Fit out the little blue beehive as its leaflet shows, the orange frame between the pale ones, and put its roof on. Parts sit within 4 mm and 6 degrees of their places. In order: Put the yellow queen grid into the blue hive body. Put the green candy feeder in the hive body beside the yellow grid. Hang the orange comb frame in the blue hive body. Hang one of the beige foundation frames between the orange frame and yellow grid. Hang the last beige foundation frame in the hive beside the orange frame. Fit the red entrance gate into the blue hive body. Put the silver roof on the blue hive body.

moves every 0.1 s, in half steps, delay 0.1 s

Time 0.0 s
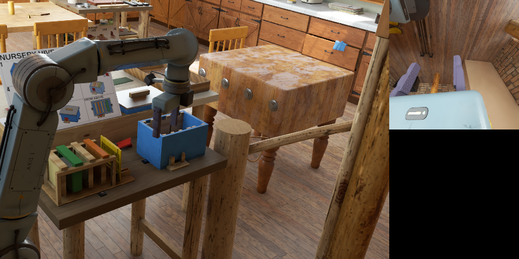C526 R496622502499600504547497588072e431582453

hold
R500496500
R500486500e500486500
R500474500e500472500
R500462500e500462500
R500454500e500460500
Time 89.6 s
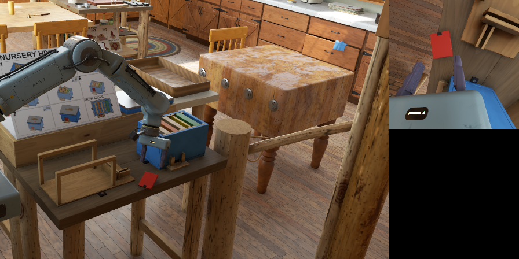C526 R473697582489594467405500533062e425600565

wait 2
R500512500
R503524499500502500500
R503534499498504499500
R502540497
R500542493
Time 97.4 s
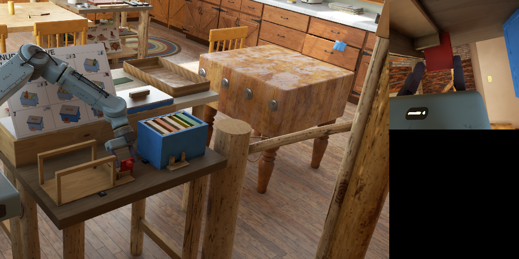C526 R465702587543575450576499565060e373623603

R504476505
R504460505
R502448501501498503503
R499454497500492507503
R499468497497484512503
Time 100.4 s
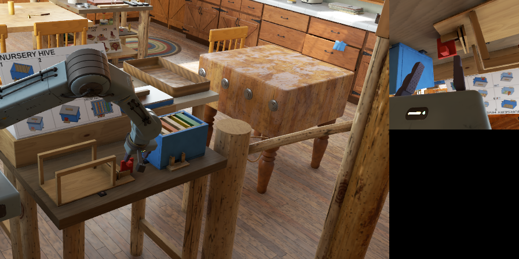C526 R460692573469587538420497440063e443593503

R499502497507488500500
R498502499
hold
R500500500500500500500
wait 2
R493508508
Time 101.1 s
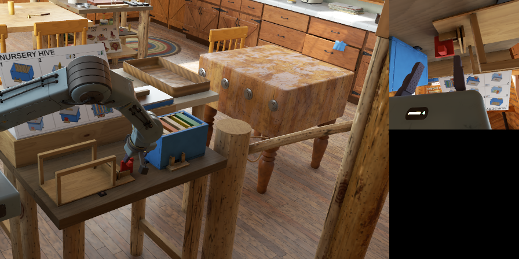C526 R460692572466585540425501434063e444596499

R486514515
R483522520498500499500
R482528522
R484532523
R489530519
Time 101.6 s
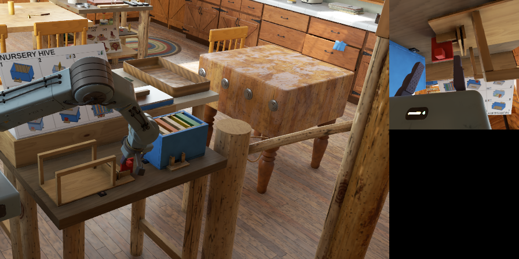C526 R456697576466586539425500434063e445598503

R496522514
R501512510
hold
R499502502
R499500502500500500460
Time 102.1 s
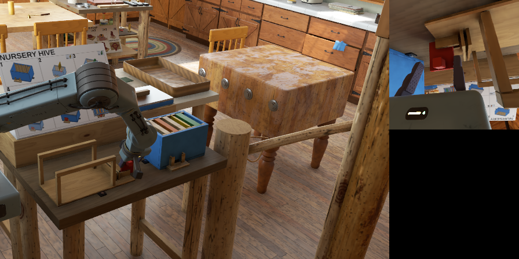C526 R455702580466586539425501434063e447602506

R500500500500500500460
R500500500500500500460
R500500500500500500460
R500500500500500500490
R500500500500500500490
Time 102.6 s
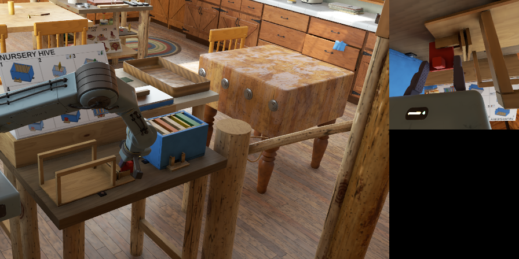C526 R455702580466586539425501434049e447602506

R500500500500500500490
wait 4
R500486500
R503472499
R512456496498500499500
R526448492
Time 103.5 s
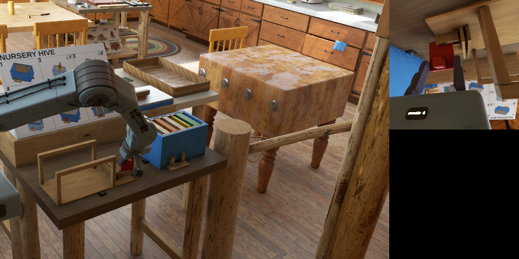C526 R455698580466586539425500434049e445598506

R554458484498500499500
R581476481497500498500
R595488501497498498500
R596492530498498496500
R585496556
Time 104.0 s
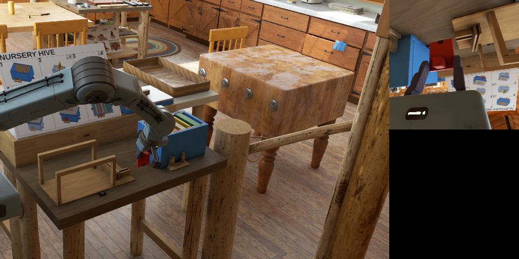C526 R474689578468587537425500434048e447602509

R576500571
R565502570
R557502565
R549502555
R541502548
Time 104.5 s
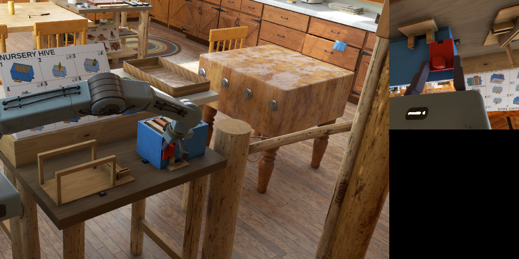C526 R493688596468588536425500434048e450619530

R533502538
R522502525
R511500513
R504500505
hold
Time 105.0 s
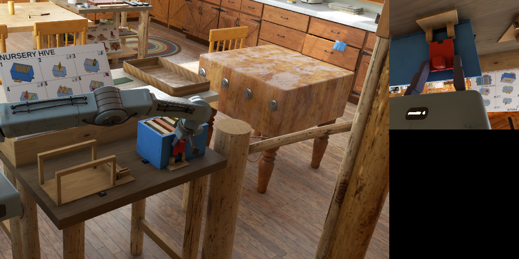C526 R500689603469588537425501434048e448631540

hold
hold
hold
R498506508500502496500
R493512515502502492500
R493510512506502494500
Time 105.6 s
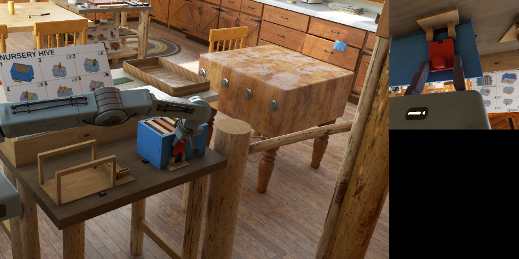C526 R500689604470588537425502434048e449630540

R496506507
R499504502503500499500
R497506501
R498504499499500502500
R498502499496500502500
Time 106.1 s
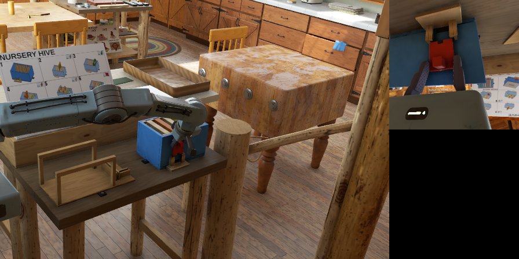C526 R498692605472588540424506435048e449628538

R500504500495500501500
R502510501493500503500
R502516501
R499522502
R500526500498500499500
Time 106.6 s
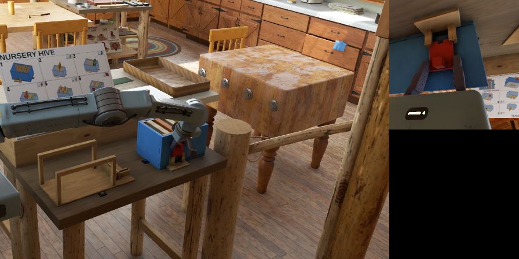C526 R498694606470589536424501435048e448632541

R502532501
R502528501
R500518500
R500510500
hold
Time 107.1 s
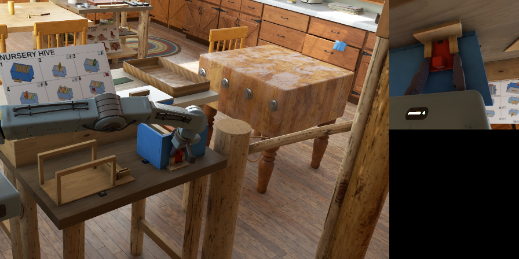C526 R499700606471589535424501435048e448636542

hold
R500502500498500499510
R500502500498500499509
hold
hold
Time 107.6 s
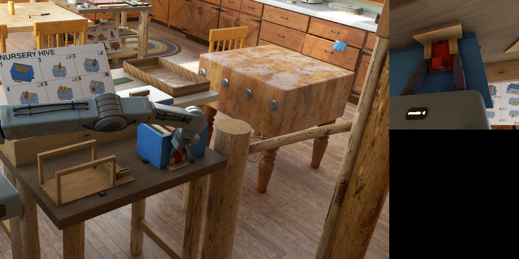C526 R498701606471589535424501435058e448636542

R502500501
hold
hold
R503490495
R506478490
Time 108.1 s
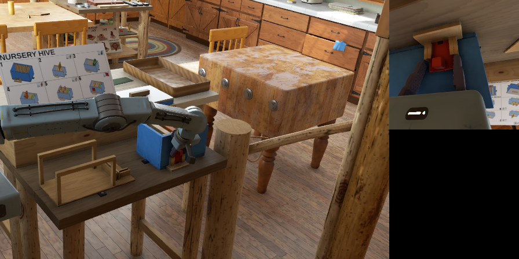C526 R499700605471589535424501434058e448636542

R512460484
R516444481
R516420484
R510404492500500500512
R498402511503494495500
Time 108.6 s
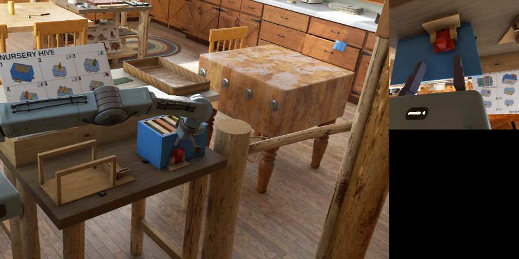C526 R502682601472589535424501435059e448627541

R488418528504486489500
R475444553507476476500
R464472576512466465500
R457482591513460459500
R456486597513458454500
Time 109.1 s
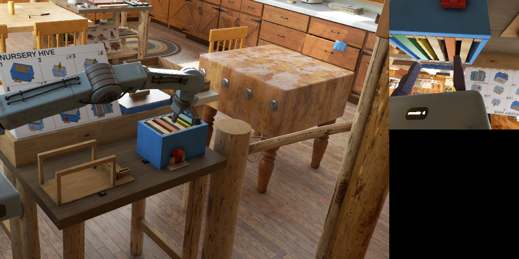C526 R496668615483592536442521421070e444614543

R456490597510456452500
R457492595506458452500
R456494597504458451500
R456494597502458450500
R456496597498458450500
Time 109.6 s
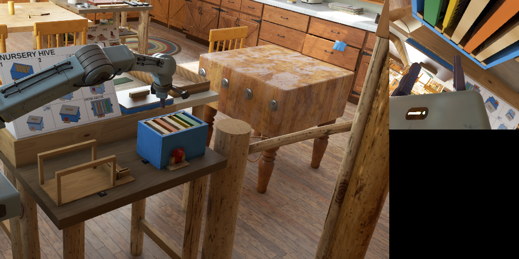C526 R484666642509591541494541409070e435604553

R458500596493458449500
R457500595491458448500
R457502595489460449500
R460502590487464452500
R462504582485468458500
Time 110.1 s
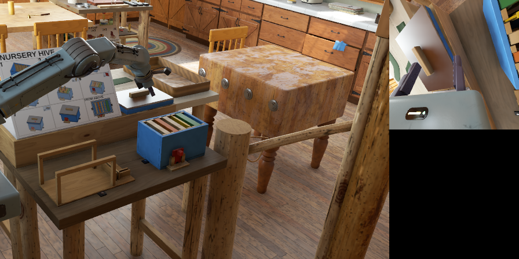C526 R470666671537583542550521416070e418608576

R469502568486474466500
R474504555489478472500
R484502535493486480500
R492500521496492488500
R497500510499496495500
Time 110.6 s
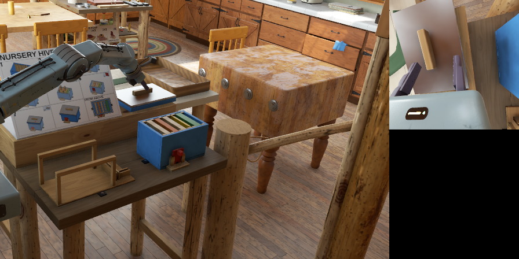C526 R464666683548577543566500425070e409615586

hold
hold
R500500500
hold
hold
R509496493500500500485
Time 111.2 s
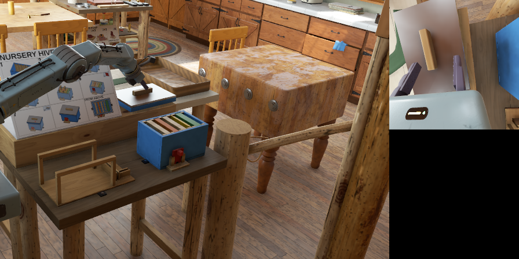C526 R464666684548576543567499426070e408616587

R519492488499500502500
R535488477
R544488470499498502500
R542490469499498502500
R537498473499500502500
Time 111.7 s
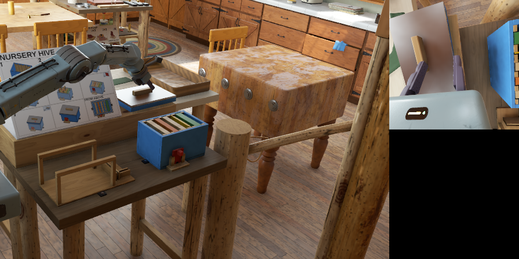C526 R473663677547577543568499427055e413615583

R528504480499500502500
R526506483
R528508480499498502500
R532512477
R527510482499500502500
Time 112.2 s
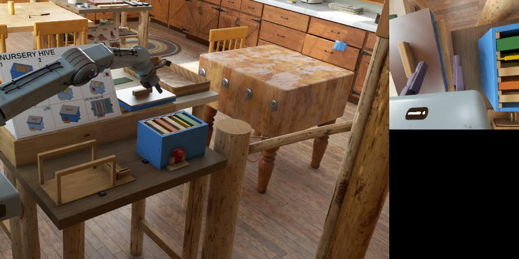C526 R481665672546578542568499427055e418616580

R516506489
hold
hold
hold
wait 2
B500503500
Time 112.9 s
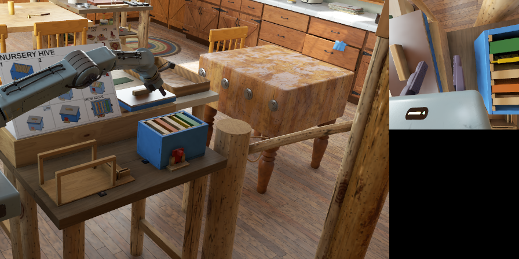C526 R484666670545579542568500427055e419617579

B500515500
B500531500
B500544500
B500550500
B500548500
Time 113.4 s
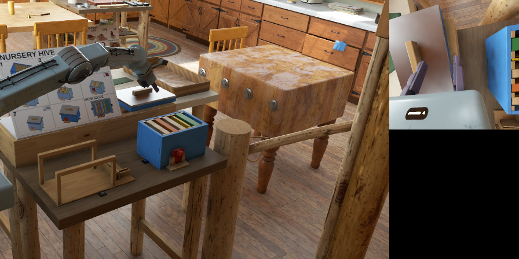C526 R472666684545579542568500427055e408617592

B501541500
B501529500
B499514500
hold
hold
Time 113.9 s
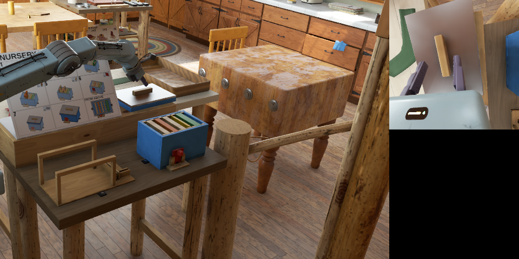C526 R463666694546579542568500427055e399617602

hold
hold
R500500500
hold
hold
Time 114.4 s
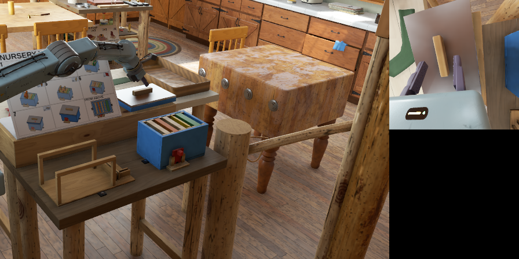C526 R464666694545579542568500427055e399618602

hold
R503510499500500500504
R504520500
R506530501501502498500
R506534501
R505536503
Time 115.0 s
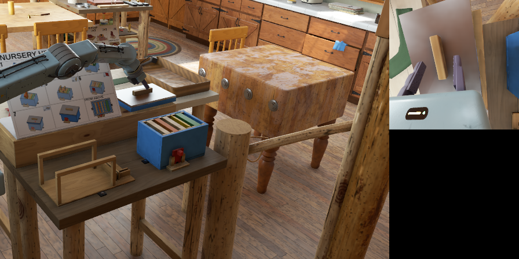C526 R465671694546578542568499426059e400621603

R504534505
R502524504
R503514499
R501506498
hold
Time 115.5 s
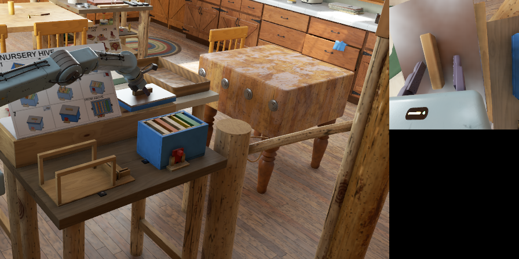C526 R466678694546578542568499426059e400626604

R500500500
R502500501500500500460
R500500500500500500460
R499500502500500500460
R500500500500500500460
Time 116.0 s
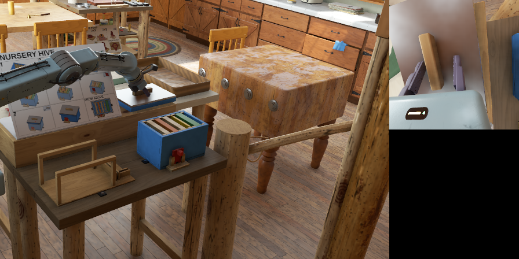C526 R465678694546578542568499426047e400626604

R501500498500500500460
R502500497500500500470
hold
R500500500
hold
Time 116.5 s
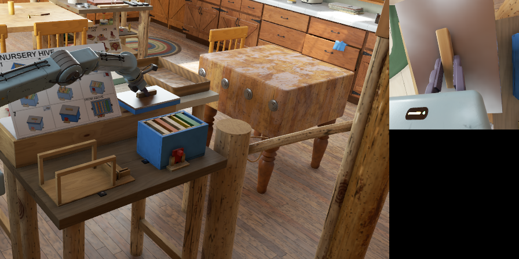C526 R466678694546578542568500427019e400626604

hold
R502488497
R504474493
R511452481
R518440466
R531450441499502497500
R539472423
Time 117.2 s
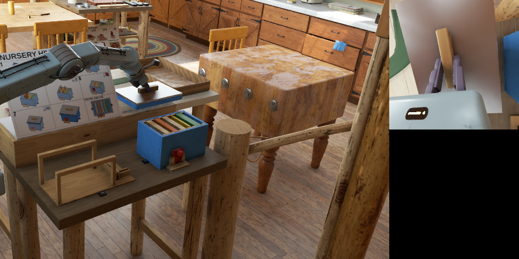C526 R468670690546578542568499427019e402618600

R544488412499502497500
R543492405500502496500
R538492402500502496500
R535494402499502497500
R530496408498502499500
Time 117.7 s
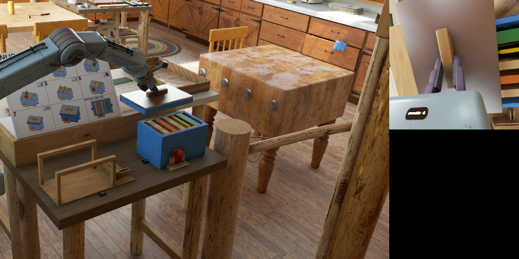C526 R479666666550576541567496425019e409600582

R525496415499502497500
R520494428
R515496444
R510498464500502500500
R506498478
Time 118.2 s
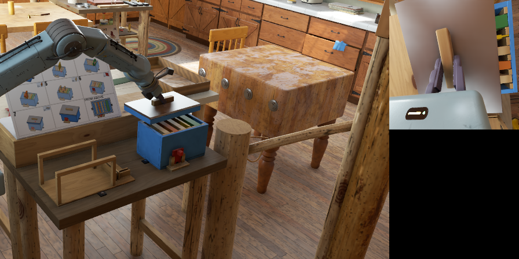C526 R486665644552576540565495425019e412590567

R502496489
hold
hold
hold
hold
R507498492499500497500
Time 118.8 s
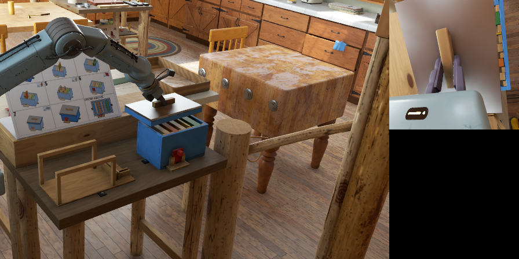C526 R487665642552576539565495424019e412590566

R517500480
R530500466498500496500
R537500457496500495500
R533506464498500496500
R526512472499500497500
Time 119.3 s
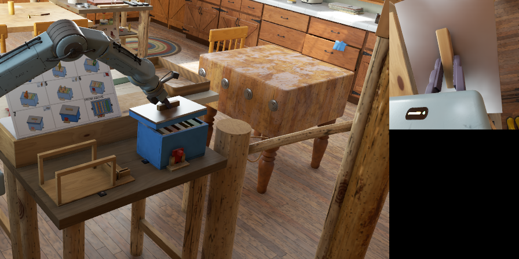C526 R493665635554575537565491424019e414591563

R515514483499500497500
R507512492
R507508497
R513506498502500501500
R511506497503500507500
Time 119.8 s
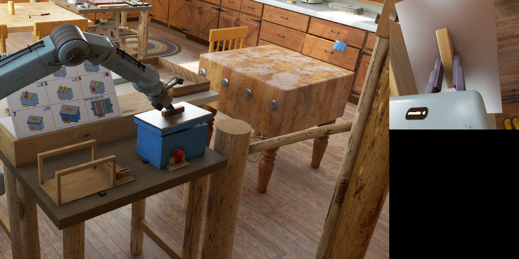C526 R498669631555575537565489424019e418595561

R507506497503502507500
R504510498503502507500
R504514498503502507500
R501518498503500507500
R498518499501502505500
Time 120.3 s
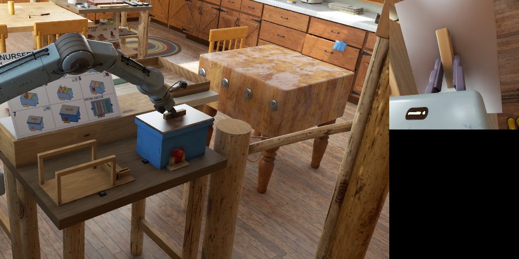C526 R499672631550577539565496424019e421599557

R498516499
R500512500
hold
hold
hold
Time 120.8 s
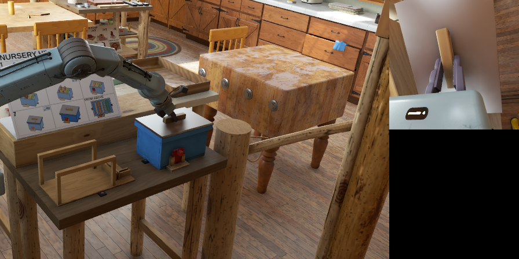C526 R498676630548578540565499424019e422602557

R500504500498500499511
hold
hold
hold
hold
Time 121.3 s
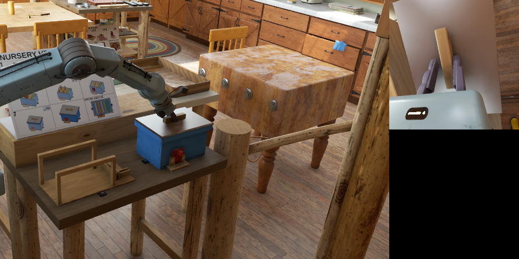C526 R499676630548578539565498424030e422602557

hold
R498492499
R498480496
R496462495
R492450493500500500529
R481442484
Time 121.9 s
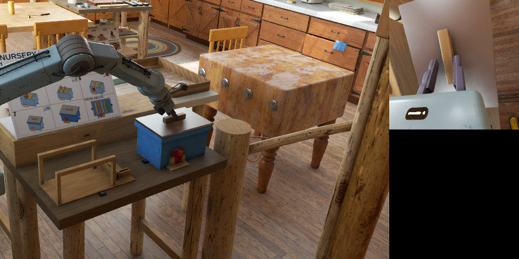C526 R498670630549578539565498424031e421597555

R469436474
R457440467
R454452463
R460462466
R468472472
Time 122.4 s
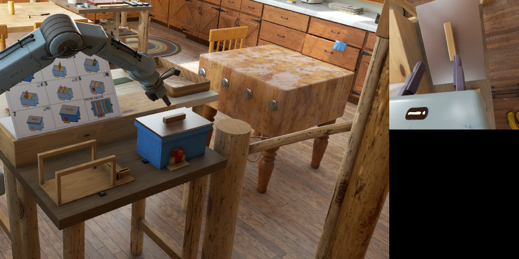C526 R488655622549578539565498424059e412579547

R480482483
R488488488
hold
hold
hold
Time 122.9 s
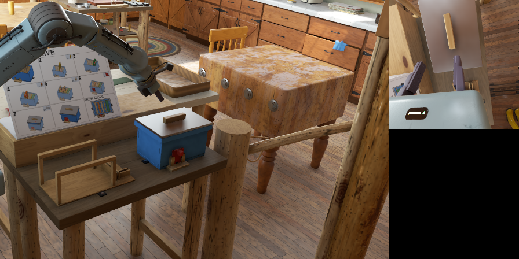C526 R483651618549578539565498424059e409576544

hold
hold
hold
hold
hold
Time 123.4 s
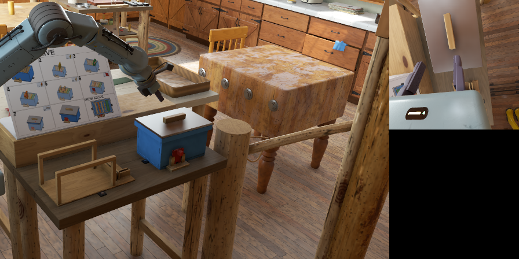C526 R484651618549578539565498424059e409576544

hold
hold
hold
hold
hold
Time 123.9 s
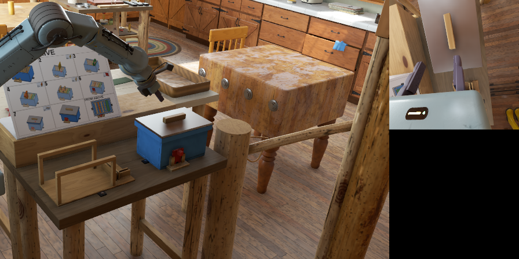C526 R484651618549578539565498424059e409576544

done
